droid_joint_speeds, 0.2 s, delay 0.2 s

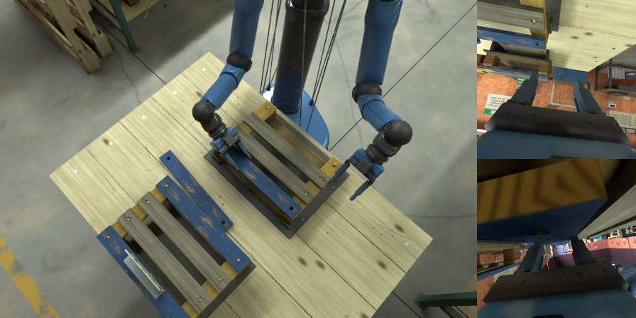R joints 16 10 104 50 -87 -59, 581 -182 127, 50 66 -56, -79 61 0, 53. L joints 6 30 103 34 -91 -32, 684 149 270, 60 -51 -62, 65 76 0, 69. Torso joints 708. Base. Camera 1076 -125 1328, -39 -5 -92, -13 99 0

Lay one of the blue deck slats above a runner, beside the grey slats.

[-0.01, -0.02, -0.10, -0.02, 0.07, -0.08, 0.54, 0.00, 0.00, -0.01, 0.00, 0.00, 0.00, 0.26, 0.000, 0.000, 0.000, 0.00]
